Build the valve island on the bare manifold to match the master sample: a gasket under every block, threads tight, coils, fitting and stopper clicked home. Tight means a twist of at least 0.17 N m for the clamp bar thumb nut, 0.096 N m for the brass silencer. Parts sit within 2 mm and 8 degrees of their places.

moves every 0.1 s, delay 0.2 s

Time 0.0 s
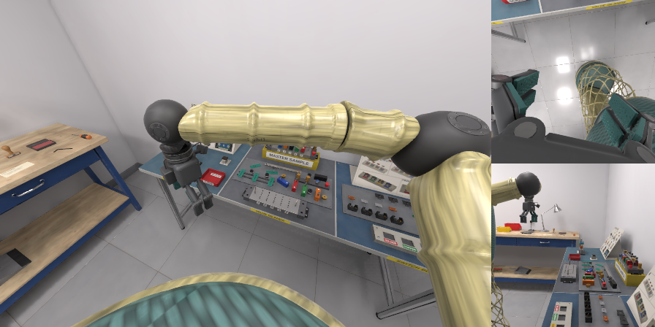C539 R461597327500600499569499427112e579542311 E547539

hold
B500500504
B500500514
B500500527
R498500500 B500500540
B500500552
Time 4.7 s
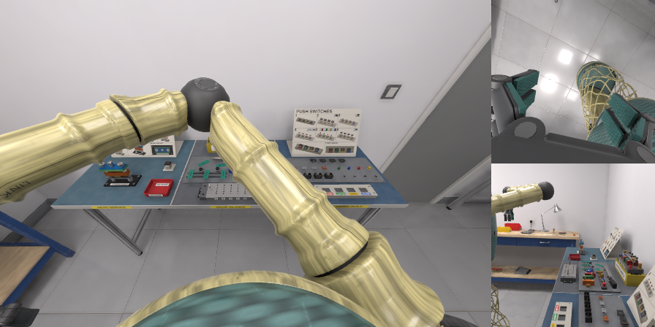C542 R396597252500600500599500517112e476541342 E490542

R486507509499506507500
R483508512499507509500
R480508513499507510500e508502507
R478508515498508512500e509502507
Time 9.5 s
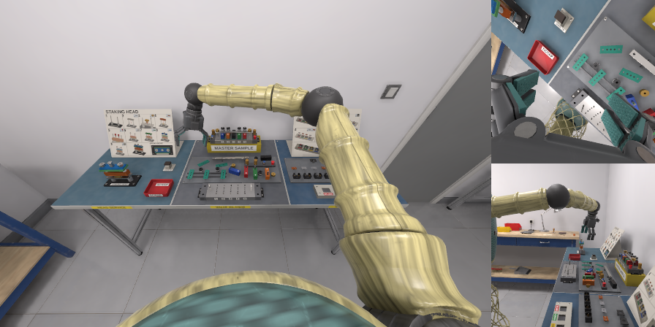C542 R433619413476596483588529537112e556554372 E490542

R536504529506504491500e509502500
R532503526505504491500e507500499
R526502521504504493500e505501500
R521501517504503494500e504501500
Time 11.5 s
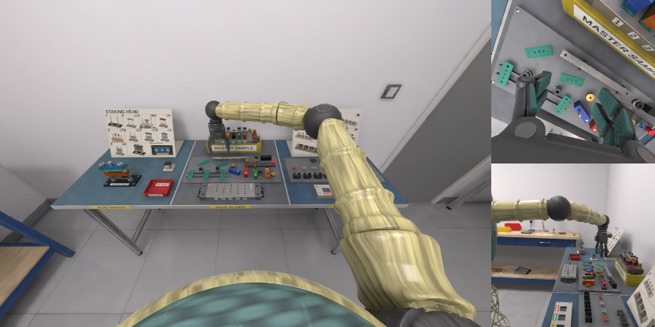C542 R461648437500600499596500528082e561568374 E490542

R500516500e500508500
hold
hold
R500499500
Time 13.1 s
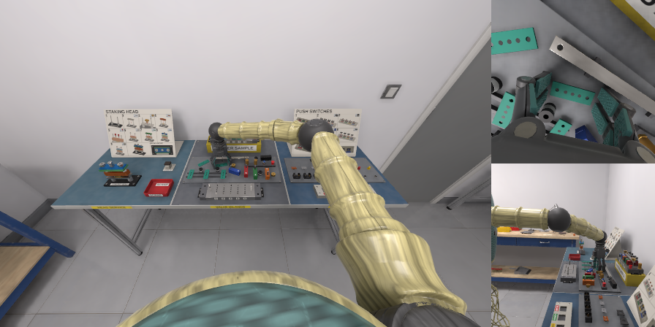C542 R462672435500600500596500529082e560581375 E490542

R500501500
hold
hold
R501503500500500500495
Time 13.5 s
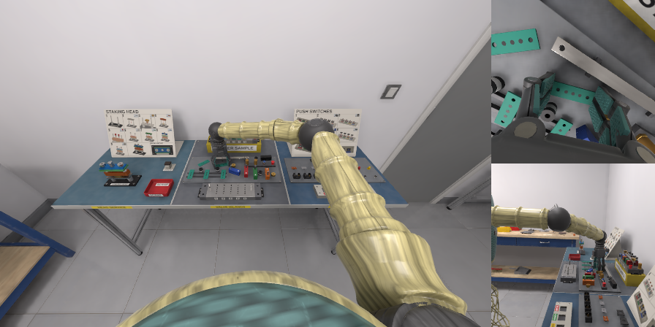C542 R462671435500600500596500529072e560581375 E490542

hold
hold
R501493500
R501481499
R500464496500497500500e508483499
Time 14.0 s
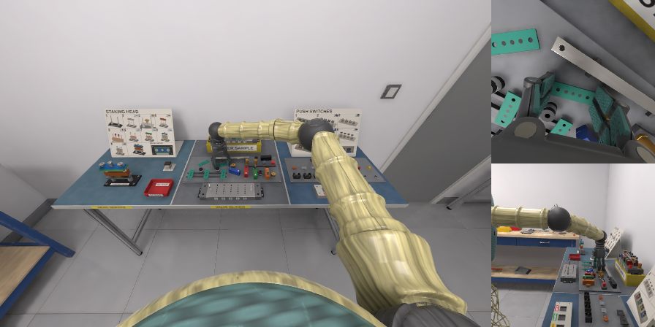C542 R462671435500600500596500529072e560581375 E490542

R499455489500492500500e509478499
R499456476500483499500e515475497
R500462463500474499500e518478497
R500473453499467499500e521483496
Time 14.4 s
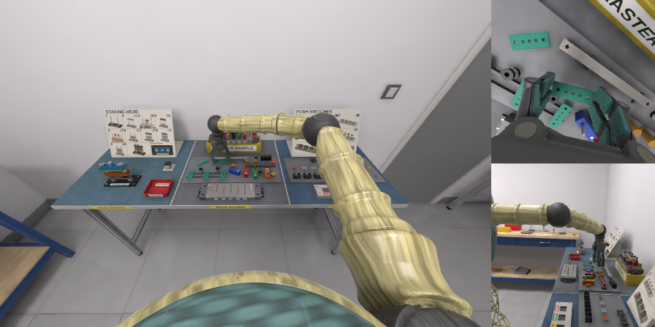C542 R462658433499600501594500534072e564574374 E490542

R500483447499462499500e520488496
R500492444499460499500e520493496
R500498443499459499500e516498497
R499505444498460499500e512502498
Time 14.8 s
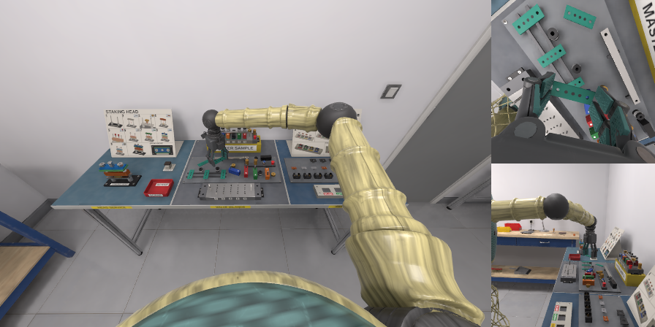C542 R462646415500600502568499573072e572565372 E490542

R500514447498462499500e508505499
R500527460499471499500e503513501
R499537474499481500500e498518502
R499536487499490500500e497519502
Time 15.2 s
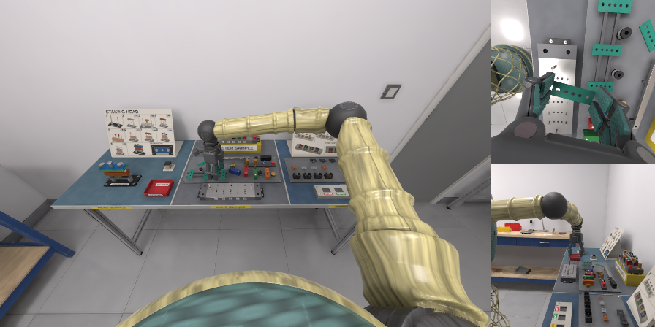C542 R462647391500600501516499599072e578565371 E490542

R500526496
R500512499
R500504499
hold
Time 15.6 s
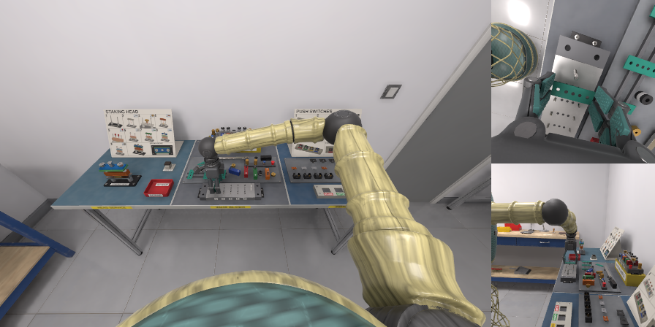C542 R462661384500600500499500600072e578573372 E490542

R500500500
hold
R499502499
R499504499
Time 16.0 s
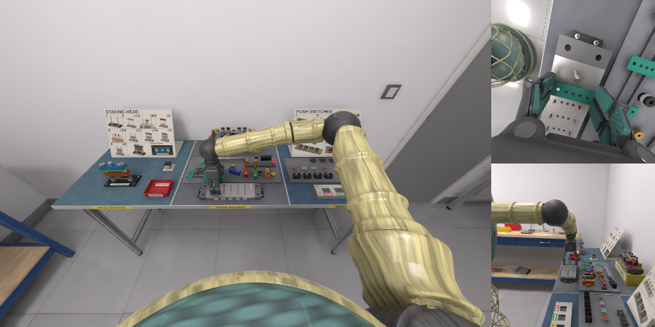C542 R462662384500600500499500600072e578573372 E490542

R499505499
R499505500
R500505500
R500505500
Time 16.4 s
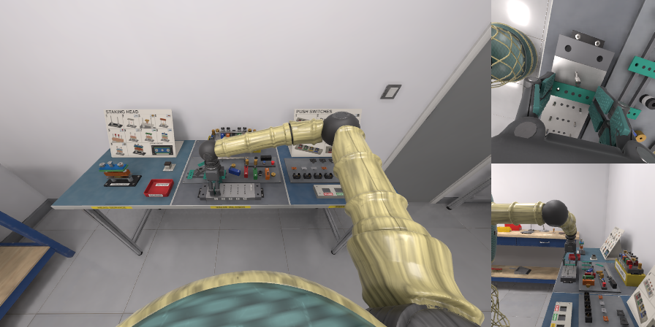C542 R462664383500600500499500600072e577573372 E490542

R500505499
R500505499
R500503500e501505500
hold
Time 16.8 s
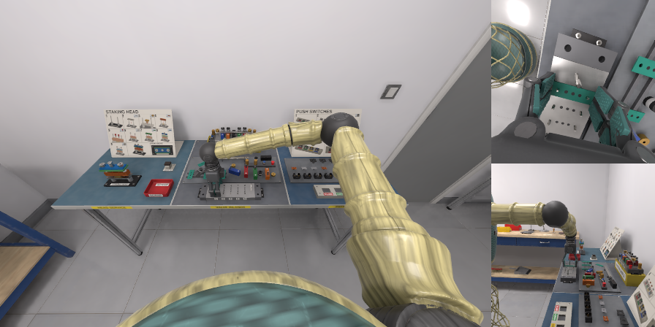C542 R462666383500600500499500600072e577574372 E490542

hold
hold
R500501500501501500510
R500501500501501500507
